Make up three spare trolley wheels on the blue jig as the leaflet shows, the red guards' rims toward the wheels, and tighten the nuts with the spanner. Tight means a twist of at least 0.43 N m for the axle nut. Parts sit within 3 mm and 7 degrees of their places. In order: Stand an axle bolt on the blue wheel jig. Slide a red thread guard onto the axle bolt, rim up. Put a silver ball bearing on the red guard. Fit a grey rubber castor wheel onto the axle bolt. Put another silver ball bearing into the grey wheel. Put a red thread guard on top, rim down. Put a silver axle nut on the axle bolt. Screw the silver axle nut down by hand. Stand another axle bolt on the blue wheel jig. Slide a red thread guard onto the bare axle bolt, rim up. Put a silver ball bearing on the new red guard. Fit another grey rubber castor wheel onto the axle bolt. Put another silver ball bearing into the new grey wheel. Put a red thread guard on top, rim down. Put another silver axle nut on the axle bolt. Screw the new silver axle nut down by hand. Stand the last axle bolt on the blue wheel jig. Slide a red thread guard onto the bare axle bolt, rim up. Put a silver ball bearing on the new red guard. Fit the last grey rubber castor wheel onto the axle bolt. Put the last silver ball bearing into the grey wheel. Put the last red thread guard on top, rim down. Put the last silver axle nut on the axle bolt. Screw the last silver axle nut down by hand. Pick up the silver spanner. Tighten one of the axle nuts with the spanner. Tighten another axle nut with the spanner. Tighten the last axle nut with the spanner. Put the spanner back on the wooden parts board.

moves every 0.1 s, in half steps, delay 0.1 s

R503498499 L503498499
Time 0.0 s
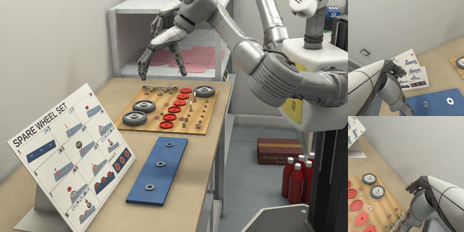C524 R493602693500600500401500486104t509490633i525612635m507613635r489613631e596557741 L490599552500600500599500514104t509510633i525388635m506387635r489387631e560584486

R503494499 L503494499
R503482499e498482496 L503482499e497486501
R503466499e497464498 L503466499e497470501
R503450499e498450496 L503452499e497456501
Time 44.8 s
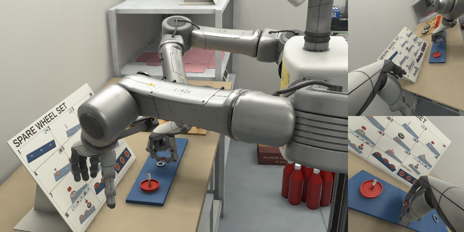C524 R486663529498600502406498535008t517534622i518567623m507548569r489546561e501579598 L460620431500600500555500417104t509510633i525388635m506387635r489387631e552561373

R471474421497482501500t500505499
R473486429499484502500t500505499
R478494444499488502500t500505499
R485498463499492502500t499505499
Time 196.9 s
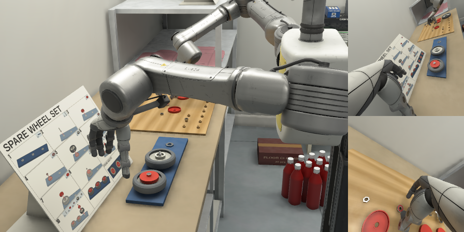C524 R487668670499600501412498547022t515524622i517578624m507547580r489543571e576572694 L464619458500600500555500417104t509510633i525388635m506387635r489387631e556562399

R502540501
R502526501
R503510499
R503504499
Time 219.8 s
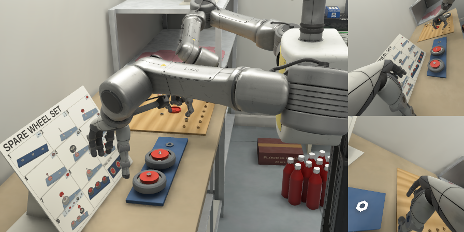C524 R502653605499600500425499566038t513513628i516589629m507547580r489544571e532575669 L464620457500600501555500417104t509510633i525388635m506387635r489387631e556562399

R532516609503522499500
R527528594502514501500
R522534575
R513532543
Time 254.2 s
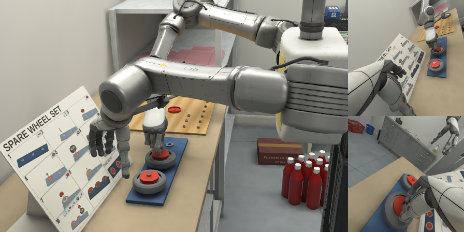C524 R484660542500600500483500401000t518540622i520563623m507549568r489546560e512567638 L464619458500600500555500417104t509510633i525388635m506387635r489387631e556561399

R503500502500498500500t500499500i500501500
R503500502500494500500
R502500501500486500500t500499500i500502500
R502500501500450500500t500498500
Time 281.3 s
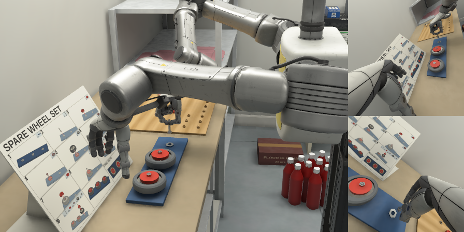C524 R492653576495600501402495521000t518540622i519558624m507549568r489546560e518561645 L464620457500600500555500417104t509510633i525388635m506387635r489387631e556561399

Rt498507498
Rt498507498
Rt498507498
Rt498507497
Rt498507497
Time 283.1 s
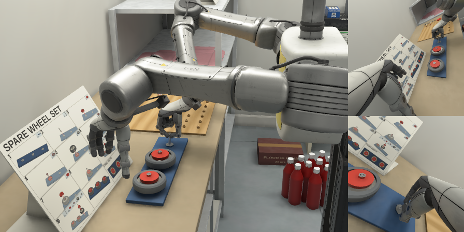C524 R491665575492600501404492527000t518540622i519558624m507549567r489546560e513572641 L464620457500600500555500417104t509510633i525388635m506387635r489387631e556561399

R503498502t498506498
Rt498507497
R503500502500502500500t499504499i501496498
Rt500501500i500499500
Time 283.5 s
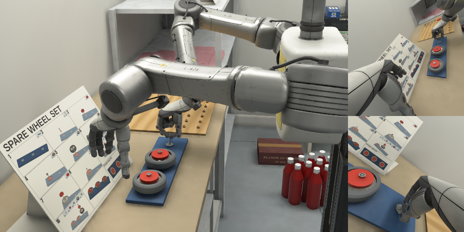C524 R492665575492600501404492528000t518540622i519559624m507549567r489546560e513572641 L464620458500600500555500417104t509510633i525388635m506387635r489387631e556561399

R502498501500502500500t500499500i500501500
hold
Rt500499500i500501500
Rt500499500
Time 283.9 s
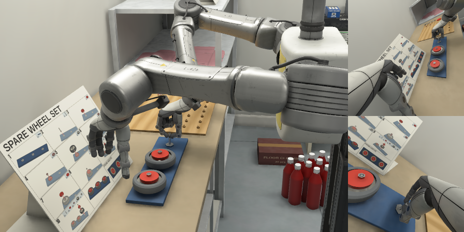C524 R492665575492600501405492529000t518539622i519560624m507549567r489546560e512572641 L464620457500600500555500417104t509510633i525388635m506387635r489387631e556561399

Rt499495500i499504500
R503496502t499492500i499509499m500499505r500498505
R502488504t499490500i499511499m500498508r500497507
R502474508t499490500i499511500m500498508r500497507
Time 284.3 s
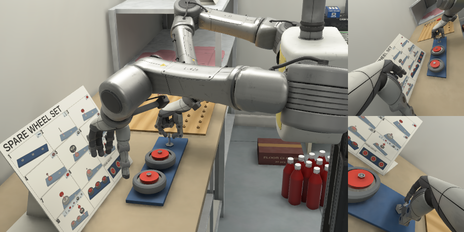C524 R492664575492600501405492529011t516531622i518569623m507547572r489544565e513571641 L464620457500600500555500417104t509510633i525388635m506387635r489387631e556561399

R504466528t498490500i498511500m499500506r500499505
R504462561t498489501i498511500m499500504r500500504
R506470593498502499500t498489505i499510504m500500503e563460588
R507482610499504497500t498490508i500510507m500500502
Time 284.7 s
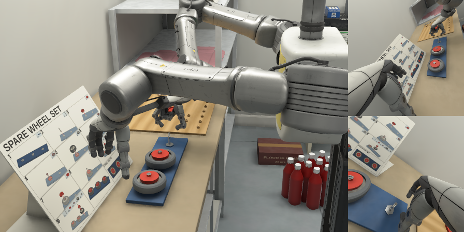C524 R492658586492600501405492529031t514517624i516583625m507547579r489543571e521564653 L464620457500600501555500417104t509510633i525388635m506387635r489387631e556561399

R508492616500508496500t498492505
R506496616500508496500t500498501
R506498616499508494500
R506498616499508494500
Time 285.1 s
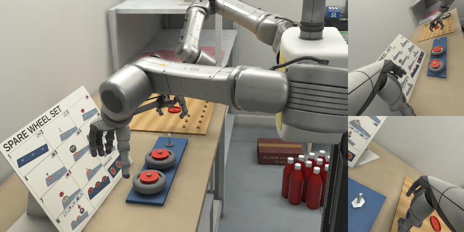C524 R493657610495600501406495534040t513512629i517590631m507547580r489543571e539561672 L464620458500600501555500417104t509510633i525388635m506387635r489387631e556561399

R506498616499510497500e597490567
R507498617499510497500e596492557
R506500616500510496500e595496552
R506500616499508494500e591500542
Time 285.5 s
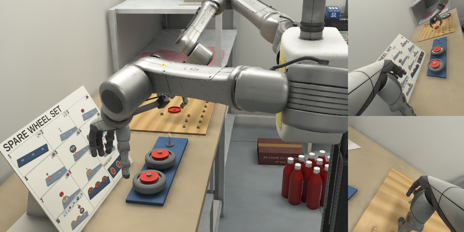C524 R495657633498600500408498540040t513512629i517590631m507547580r489543571e560560685 L464619458500600501555500417104t509510633i525388635m506387635r489387631e556561399

R505506609499506497500
R505510595501504498500
R506518570
R504520540500502500500
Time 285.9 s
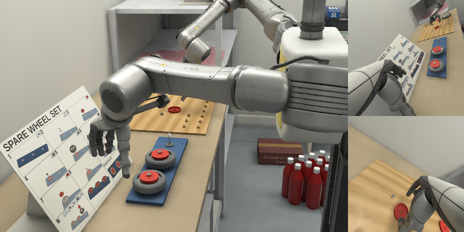C524 R496659653500600500410500543040t513512629i517590631m507547580r489543571e574561691 L465619458500600500555500417104t509510633i525388635m506387635r489387631e556561399

R502516515
R501510503
R502504501
hold
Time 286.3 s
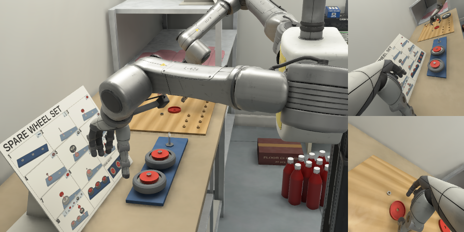C524 R496662655500600500410500543040t513512629i517590631m507547580r489543571e574562691 L464620458500600500555500417104t509510633i525388635m506387635r489387631e556561399

hold
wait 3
R501498498
hold
hold
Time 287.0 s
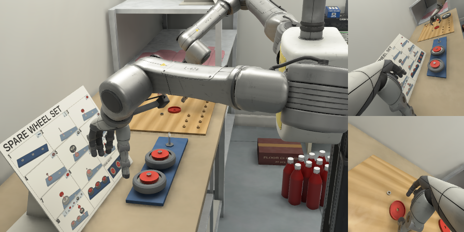C524 R496662655500600500410500543040t513512629i517590631m507547580r489543571e574562691 L464619458500600500555500417104t509510633i525388635m506387635r489387631e556561399

hold
R503512499
R501526498
R500542500
R500550500
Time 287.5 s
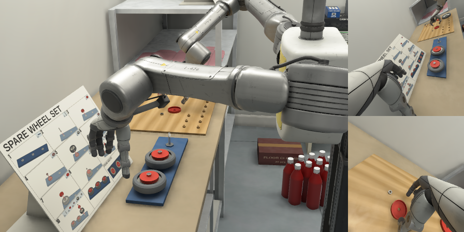C524 R495665654500600500410500543040t513512629i517590631m507547580r489543571e571565691 L465619458500600500555500417104t509510633i525388635m506387635r489387631e556561399

R502542501
R503524499
R503510499
Re489500495
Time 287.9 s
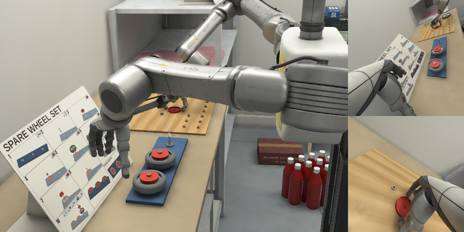C524 R495672654500600500410500543040t513512629i516590630m507547580r489543571e569568691 L464619458500600500555500417104t509510633i525388635m506387635r489387631e556561399

hold
Ri500499500
Rt500500501
hold
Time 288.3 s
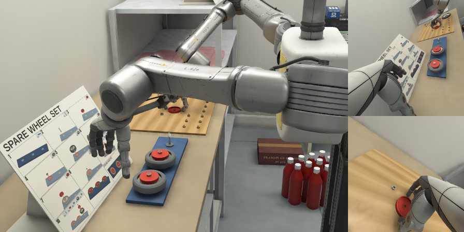C524 R495672654500600500410500543040t513512628i516590630m507547580r489543571e568567690 L465620458500600500555500417104t509510633i525388635m506387635r489387631e556561399

Rt500502498i500497498
Rt501505495i500494495
R502506501t502508494i501491494
Rt501504496i500495496
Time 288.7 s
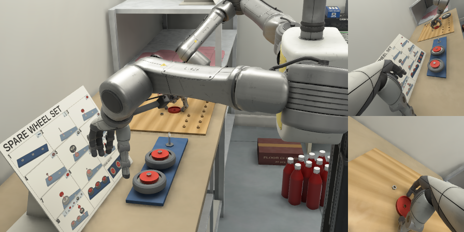C524 R495673654500600500410500543034t514516625i516585626m507547580r489543571e568568690 L464620458500600500555500417104t509510633i525388635m506387635r489387631e556561399

Rt499500502i500499501
Rt499501503i500495501m500500497r500501498
Ri501496501r500500497
Rt500503500i501495499m500500496r500500497
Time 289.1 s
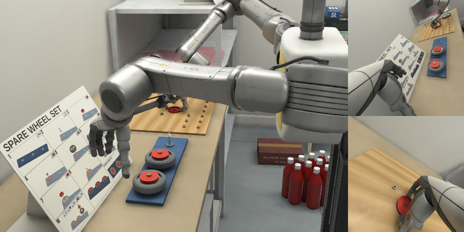C524 R495673654500600500410500543033t514517626i516584626m507547578r489544570e568567690 L465619458500600500555500417104t509510633i525388635m506387635r489387631e556561399

Rt500504499m500500497r500500497
Rt500504499m500500497r500500497
Rt500504500m500500497r500501497
R503498499
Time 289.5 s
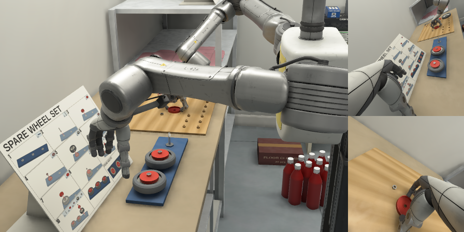C524 R495673654500600500410500543033t514516625i517584626m507547574r489544565e568567690 L464619458500600500555500417104t509510633i525388635m506387635r489387631e556561399

R502490501
R502480497
R501474479
R500478458500498500500
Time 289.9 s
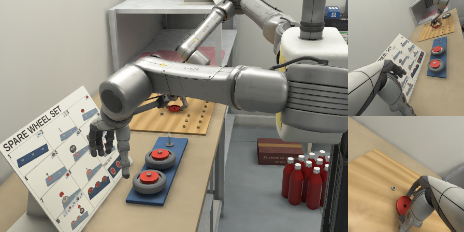C524 R495670653500600500410500543033t514516626i517583626m507547573r489545564e568566690 L464619458500600500555500417104t509510633i525388635m506387635r489387631e556561399

R498486431500494500500
R497494414500492500500
R498498405498492499500e425502465
R498500405499492497500
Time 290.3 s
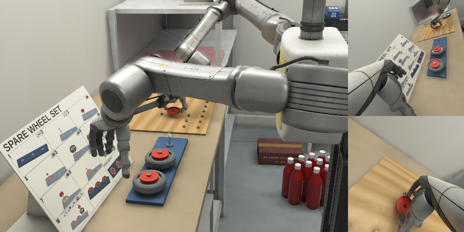C524 R494668637500600500408500539033t514516626i517583626m507547573r489545564e558566686 L464619458500600500555500417104t509510633i525388635m506387635r489387631e556561399

R498498405499492497500
R499496403498490499500
R498488405500490500500
R498482407500492500500e430496442
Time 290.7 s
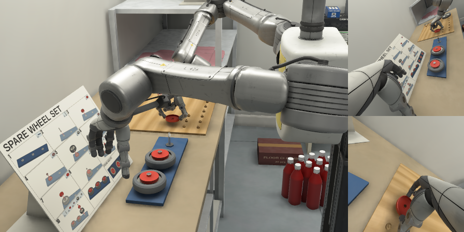C524 R493668617501600500406501533033t514516626i517583626m507547573r489545564e542568677 L464619458500600500555500417104t509510633i525388635m506387635r489387631e556561399

R499470410498492499500t500504499i500497499m500501499r500501499e440486442
R498462412498492499500
R499456415498490499500
R499458417498490499500
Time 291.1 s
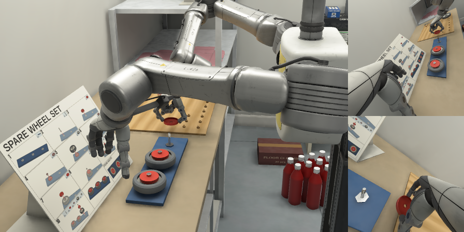C524 R493661599502600499404502528033t514516626i516584625m507548572r489546563e531564665 L464620457500600500555500417104t509510633i525388635m506387635r489387631e556561399

R499464415498492499500
R497476414500492500500
R498488423500492500500
R500496439498494499500e466500444
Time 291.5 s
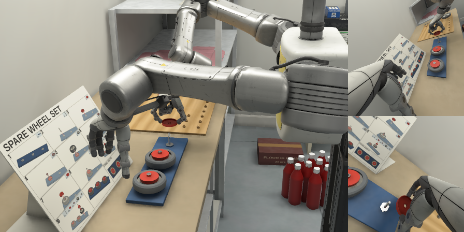C524 R492655581503600500402502522033t514516626i516584625m507548572r489546563e521562652 L464620457500600500555500417104t509510633i525388635m506387635r489387631e556561399

R502498459
R502498478
R501498491500498500500
R500498496
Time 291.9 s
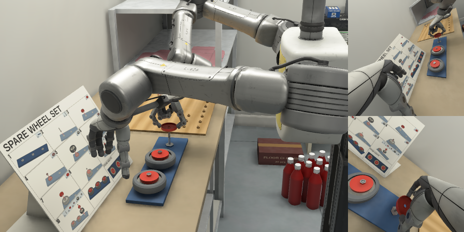C524 R491655575503600499402503521033t514516626i516584625m507548572r489546563e518562646 L464620458500600500555500417104t509510633i525388635m506387635r489387631e556561399

hold
hold
hold
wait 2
R503500502
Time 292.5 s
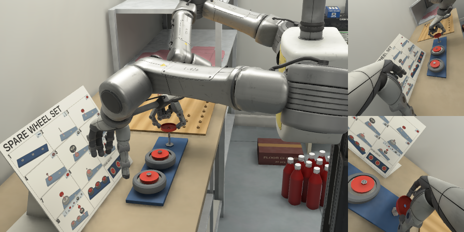C524 R491655575503600499402503520033t514516626i516584625m507548572r489546563e518562646 L464620457500600500555500417104t509510633i525388635m506387635r489387631e556561399

hold
hold
R503498502
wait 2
R502508501
R500516500497500501500
R500520500
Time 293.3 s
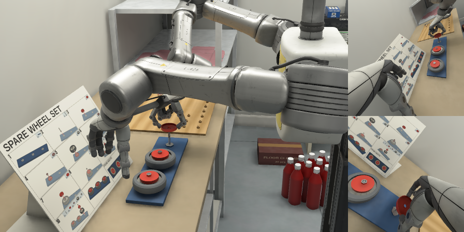C524 R491657575503600499402503520033t514516626i516584625m507548572r489546563e517563646 L464619457500600500555500417104t509510633i525388635m506387635r489387631e556561399

R502518501
R503522502
R504528500
R503540499
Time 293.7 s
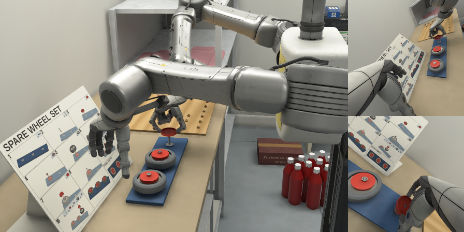C524 R491661575503600498402503520033t514516626i516584625m507548572r489546563e516567646 L464620457500600500555500417104t509510633i525388635m506387635r489387631e556561399

R502546501
R503540502
R503526502
hold
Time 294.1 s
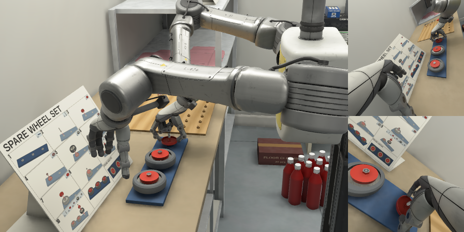C524 R491670575503600498402504520033t514516626i516584625m507548572r489546563e514573645 L464620458500600500555500417104t509510633i525388635m506387635r489387631e556561399

R502502501
hold
hold
R502500501500502500500t500503500i500497500
